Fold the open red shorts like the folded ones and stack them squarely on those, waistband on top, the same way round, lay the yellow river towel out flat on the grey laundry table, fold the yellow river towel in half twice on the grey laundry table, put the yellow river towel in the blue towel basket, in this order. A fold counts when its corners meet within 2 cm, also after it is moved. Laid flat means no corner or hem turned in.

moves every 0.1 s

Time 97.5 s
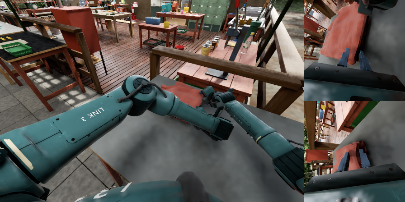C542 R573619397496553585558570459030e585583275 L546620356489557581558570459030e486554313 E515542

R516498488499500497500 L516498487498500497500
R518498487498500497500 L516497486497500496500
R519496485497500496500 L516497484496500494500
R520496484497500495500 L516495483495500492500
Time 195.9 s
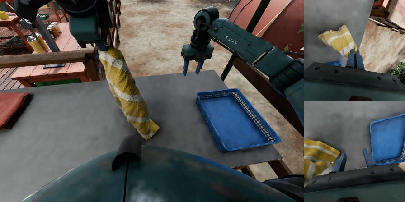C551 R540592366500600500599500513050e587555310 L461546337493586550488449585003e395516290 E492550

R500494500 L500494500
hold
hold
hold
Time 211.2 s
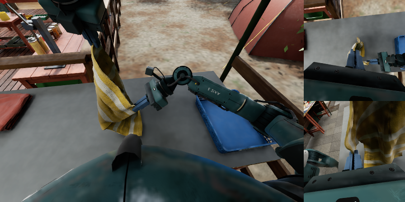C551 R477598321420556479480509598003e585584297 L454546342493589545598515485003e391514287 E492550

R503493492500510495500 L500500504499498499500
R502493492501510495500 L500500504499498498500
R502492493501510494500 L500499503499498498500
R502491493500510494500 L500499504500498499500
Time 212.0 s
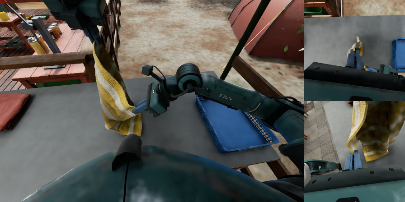C551 R479592314428569503512508599003e589578298 L454546345494591542599510490003e393515289 E492550

R501490493500511494500 L500499504499498499500
R501490493500511494500 L501499504499497498500
R501490493500511494500 L501499504499497498500
R500490493498511495500 L501499504499498499500
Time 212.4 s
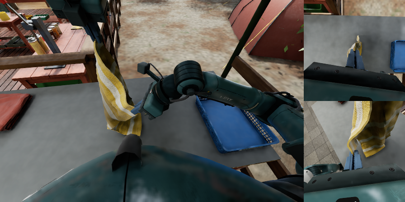C551 R480588311435575514528507596003e585576302 L455545347495592540599508494003e394515290 E492550

R500489493496511495500 L500499505499498499500
R499489493495511495500 L501499505498498499500
R498488493494511496500 L501498505498498499500
R498487493494511496500 L501497505498498499500
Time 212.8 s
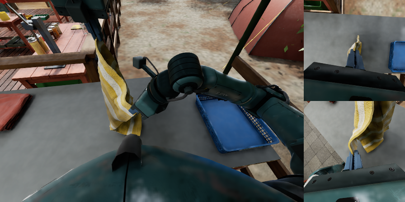C551 R479583308443580518544511589003e578574307 L455545349495593537600507496003e396514291 E492550

R498486493494510495500 L501496505498498499500
R497485493495510495500 L502496505498498499500
R497485493495511496500e478484513 L502496506498498499500
R497484493495511496500e477483512 L502495506498498499500
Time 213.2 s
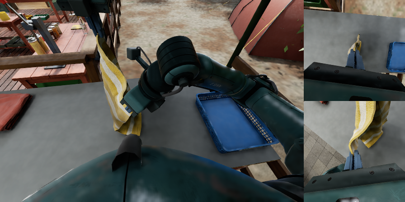C551 R478577305451585520558514580003e569569313 L456543351495594534600506499003e399514292 E492550

R497483494494510496500e480478512 L503495506498498499500
R496483494494510496500e484470513 L503495506498498499500
R496483494495510496500e486465512 L503495506498498499500
R497483493495509496500e487464509 L504494505498498499500
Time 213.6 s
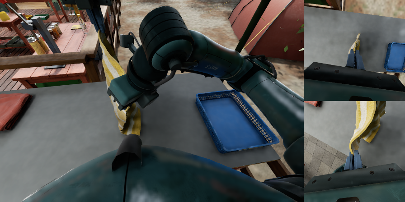C551 R477570303458589520568516571003e561557318 L457541353495595531600505501003e402512294 E492550

R498482494495509496500e490464507 L504494505499498499500
R498482494495509496500e490464505 L504494506499498499500
R498482495495510496500e490464503 L505495506498498499500
R498482495495509496500e492464501 L505495505498498499500
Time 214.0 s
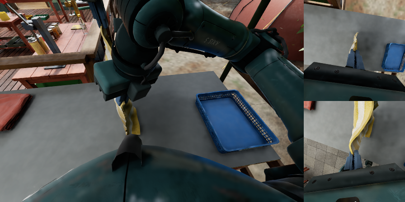C551 R476563300467592518579517560003e557542321 L459539356496596528600503504003e406511295 E492550

R499482495495509497500e495466499 L505495505498498499500
R500482495495509497500e497469498 L506495505
R500483495496508496500e494475498 L507495505499499499500
R500483495496508496500e494472496 L506495505499498499500
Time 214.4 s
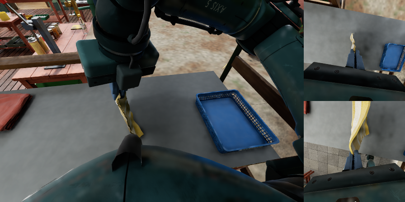C551 R476556298474595516586516548003e554528320 L461537358496596526600502506003e411510296 E492550

R501483495496508497500e498473495 L506496504498498499500
R503483497496508497500e500477495 L507496504498498499500
R505483498497508497500 L509495504498499499500
R506483498497507497500e503480494 L511495504499499499500
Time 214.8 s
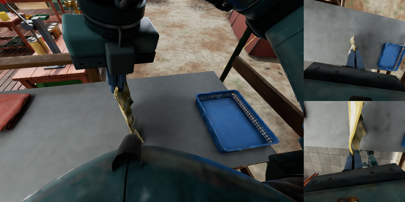C551 R477548296481597513593514535003e554519318 L465535360497597522600501509003e416509298 E492550

R508482499498507498500e507477492 L513495504499499499500
R510482501498507498500e509479492 L515495503498498499500
R512482502498507498500e511480492 L516496503
R513483502498507498500e512479490 L516497503499499500500
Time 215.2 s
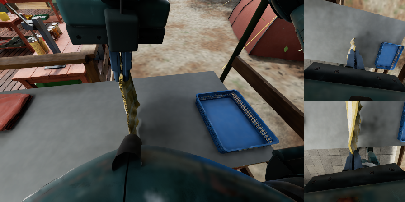C551 R481541297484598512596512527003e557510315 L470533361498598520599500510003e424507299 E492550

R512483502498506498500e511483491 L516496503499499500500
R512483502498505498500e508488493 L516496503498498499500
R512484502498505498500e509487492 L515496503
R511485502498505498500e511483489 L514496503499499500500
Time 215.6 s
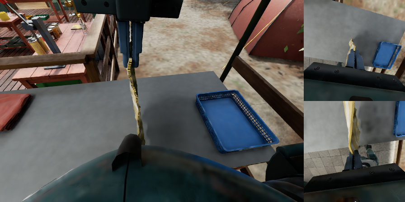C551 R487533297488599510598510517003e562503311 L477531362498598518599500512003e433506299 E492550

R509487502499505498500e509486490 L513496502499499500500
R506492501 L508498501
hold
hold
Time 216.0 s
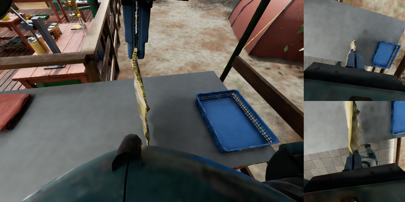C551 R489530298490599509599509514003e564499308 L480530363497598517599500513003e439506299 E492550

hold
hold
hold
hold
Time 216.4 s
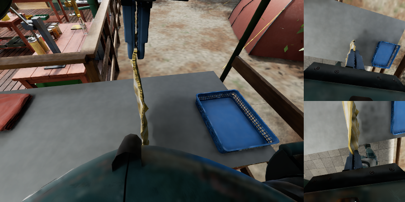C551 R489530298490599510599509514003e564500308 L480530363498598517599500513003e438506299 E492550

hold
hold
hold
hold
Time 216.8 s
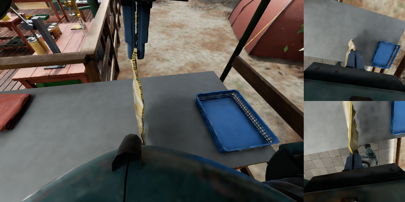C551 R489530298490599510599509514003e564500308 L480530363498598517599500513003e438506299 E492550

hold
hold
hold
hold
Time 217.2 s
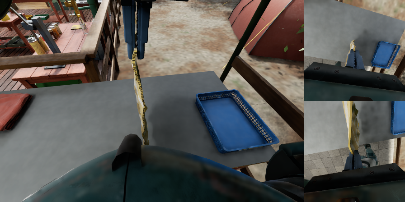C551 R489530298490599510599509514003e564500308 L480530363498598517599500513003e438506299 E492550

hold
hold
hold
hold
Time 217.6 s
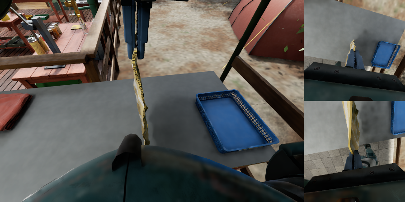C551 R489530298490599510599509514003e564500308 L480530363498598517599500513003e438506299 E492550

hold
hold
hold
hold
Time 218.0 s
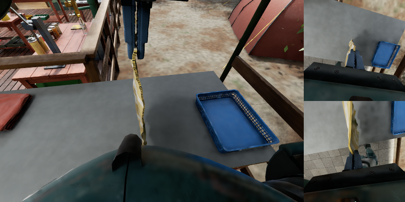C551 R489530298490599510599509514003e564500308 L480530363498598517599500513003e438506299 E492550

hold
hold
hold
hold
